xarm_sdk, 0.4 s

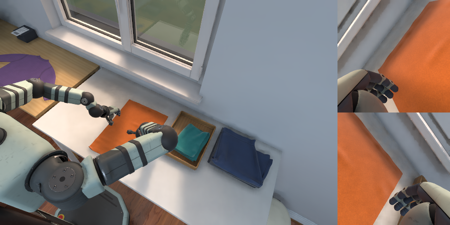R 519 -177 58, 0 -1 -100, 100 3 0, 50, tips 12 8 105, 18 71 105, 3 71 105, -10 71 102. L 508 76 56, 0 1 -100, -100 -3 0, 51, tips 13 -8 105, 18 -71 105, 3 -71 105, -10 -72 102. Base. Camera 57 -481 1028, 55 25 -80, 50 -86 7
right.set_servo_cartesian([519.2, -177.3, 58.4, -179.8, 0.6, 91.9])
right.set_gripper_position(532)
right.move_thumb(12.4, 8.1, 104.9)
right.move_index(17.6, 71.1, 105.3)
right.move_middle(3.4, 71.2, 105.4)
right.move_ring(-10.4, 71.3, 102.1)
left.set_servo_cartesian([508.1, 75.7, 56.0, 179.9, 0.7, -88.2])
left.set_gripper_position(535)
left.move_thumb(12.5, -7.6, 104.5)
left.move_index(18.0, -71.0, 105.2)
left.move_middle(3.0, -70.8, 105.3)
left.move_ring(-10.4, -71.6, 101.9)
base.move(0.0, 0.0, 0.0)

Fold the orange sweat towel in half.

right.set_servo_cartesian([516.0, -169.4, 44.6, -179.8, 0.5, 91.9])
right.set_gripper_position(531)
right.move_thumb(12.2, 7.8, 104.9)
right.move_index(17.6, 71.3, 105.3)
right.move_middle(3.4, 71.4, 105.4)
right.move_ring(-10.4, 71.5, 102.1)
left.set_servo_cartesian([502.3, 82.9, 42.2, 179.9, 0.7, -88.2])
left.set_gripper_position(539)
left.move_index(18.0, -71.2, 105.2)
left.move_middle(3.1, -71.0, 105.3)
left.move_ring(-10.3, -71.2, 101.9)
base.move(-0.1, -0.1, 0.0)
